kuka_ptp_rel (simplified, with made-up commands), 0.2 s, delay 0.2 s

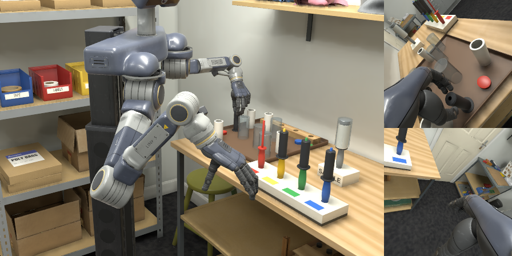R joints 92 53 -46 113 65 -102 -6, 363 -435 217, 0 0 -100, 100 0 0, 96, tips 15 -12 123, 21 106 124, 4 106 125, -13 107 122, -28 104 102. L joints 98 76 -82 57 110 -98 -102, 294 575 101, 0 0 -100, -47 88 0, 34, tips 15 -22 124, 24 -70 126, 7 -71 126, -10 -40 66, -21 -39 59. Torso joints 585. Base. Camera 454 -1413 731, -18 92 -34, 98 19 1

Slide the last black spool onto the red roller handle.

L: PTP_REL {A1 -0.12, A2 -0.32, A3 -0.07, A4 -0.33, A5 -0.26, A6 0.17, A7 -0.32}
L: GRIP(8.2)
L: SET_thumb({thumb_x 0.1, thumb_y -3.4, thumb_z 0.0})
L: SET_index({index_x 0.0, index_y 4.2, index_z 0.1})
L: SET_middle({middle_x 0.0, middle_y 3.4, middle_z -0.2})
